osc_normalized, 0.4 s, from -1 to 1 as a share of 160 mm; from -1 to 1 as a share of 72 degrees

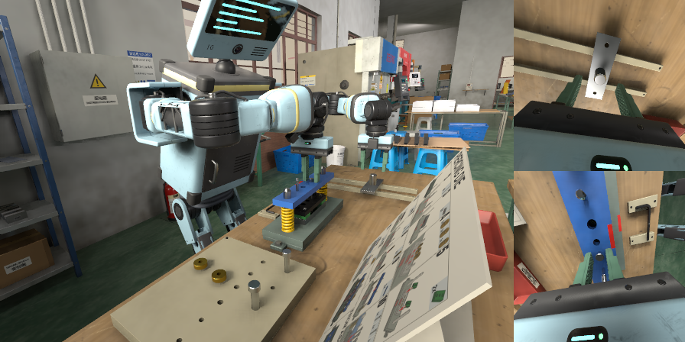R 418 -7 134, 0 0 -100, -100 -9 0, 24. L 491 324 94, 0 0 -100, 100 9 0, 62. Base. Camera 784 -653 377, -64 71 -28, 75 66 -6

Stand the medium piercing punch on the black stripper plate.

[0.087, -0.239, 0.267, 0.000, 0.000, 0.000, 0.42, 0.000, 0.000, 0.000, 0.000, 0.000, 0.000, -0.13, 0.000, 0.000, 0.000]
